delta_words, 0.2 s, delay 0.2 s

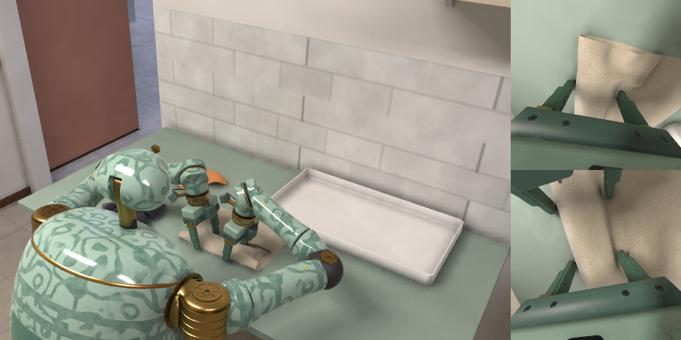R -34 954 1186, -18 98 11, 56 1 83, 77. L -121 955 1241, 16 98 -12, 57 0 82, 80. Base. Camera 972, 1 50 87, 100 -2 0

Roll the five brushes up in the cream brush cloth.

R left 4 up 1 near 5 tipaway 0 close 11 L left 3 up 1 near 5 tipaway 0 close 10 B500500500
